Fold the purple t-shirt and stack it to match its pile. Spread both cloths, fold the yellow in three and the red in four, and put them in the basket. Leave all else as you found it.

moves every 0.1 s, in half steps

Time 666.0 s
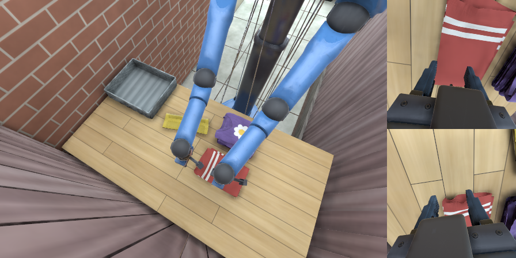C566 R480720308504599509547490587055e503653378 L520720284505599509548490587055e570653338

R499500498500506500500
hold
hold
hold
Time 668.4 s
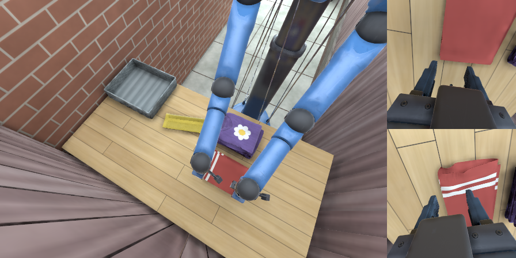C566 R500721295505599509550490586055e522652365 L540721271505599509550489586055e590652325

R502534499e500538500 L504534498e500538500
R500546500e500546500 L501546502e500546500
R498548501e500542500 L498548501e500540500
R498544501e500540500 L498544501e500538500
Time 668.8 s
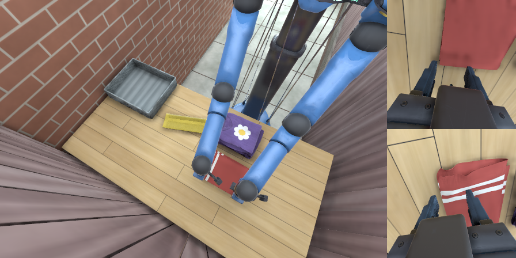C566 R500730295505599509549490586055e522661365 L541731271505599509550489586055e590660325

R500532500e500542500 L500530500e500542500
Re501528502 L500512500e501530502
hold
hold
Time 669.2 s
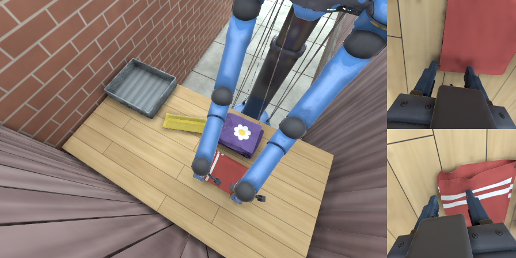C566 R500734295505599509549490586055e522667365 L540734271505599509550489586055e590666325

L501500502
hold
hold
R499504498 L496504500
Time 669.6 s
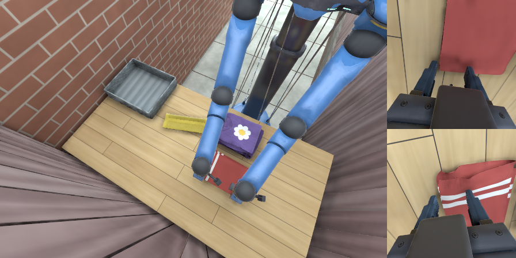C566 R500735295505599509549490586055e522667365 L540735271505599509550489586055e590666325

R499506498 L490506503
R498506496 L487506505
R498506496 L487508505
R499510498 L490512503
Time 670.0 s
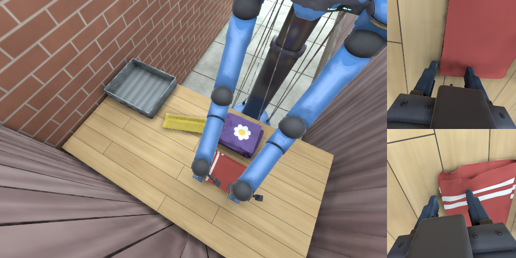C566 R500736294505599509549490586055e522665364 L538736272505599509550489586055e588664324

R500516500 L496514502
R500518500 L500516500
R500516500 L502516499
R500510500 L500510500
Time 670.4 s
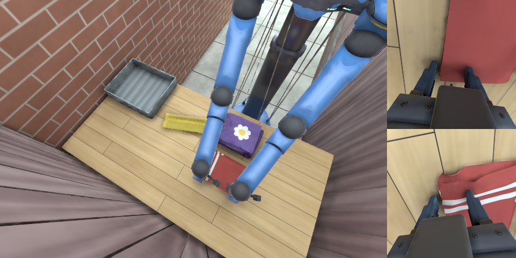C566 R500740294505599509549490586055e522663363 L538740272505599509550489586055e587661323

hold
hold
hold
hold
L503500501
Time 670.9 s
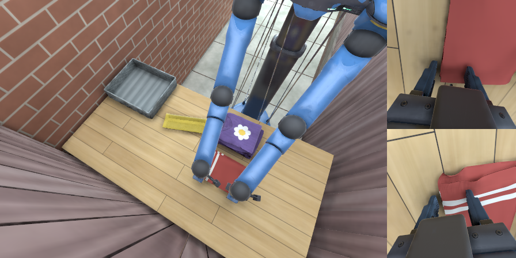C566 R500740294505599509549490586055e521663362 L537740272505599509550489586055e587661323

R502500499 L504500500
R504500498
L502500499
hold
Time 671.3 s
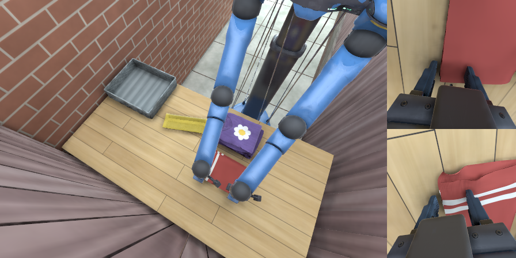C566 R500740293505599509549490586055e522663362 L538740272505599509550489586055e587662323

hold
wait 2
R500502500 L500502500
R500506500 L500506500
R500506500 L500508500
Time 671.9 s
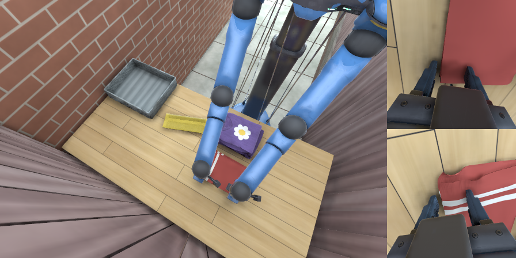C566 R500741294505599509549490586055e521662362 L538741272505599509550489586055e587661323

R500506500 L500506500
R500508500 L501506502
L501508502
hold
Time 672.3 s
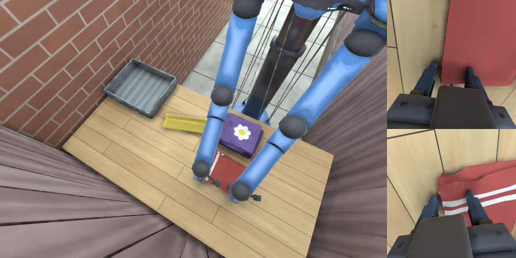C566 R500742293504600508550491586054e521661361 L538742272505600508550490586055e586660323

L501510502
hold
L501510502
hold
R500508500502500499491 L501510502502500499491
L501508502
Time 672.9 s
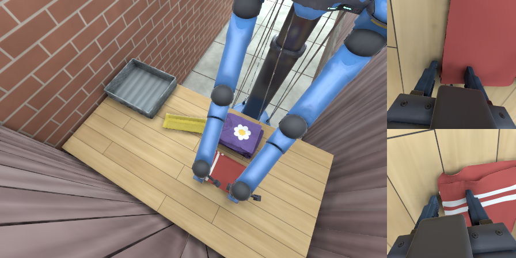C566 R500742293504600508550491586054e521661361 L538742272505600508550491586055e586660323

hold
hold
hold
R502508504502500499500
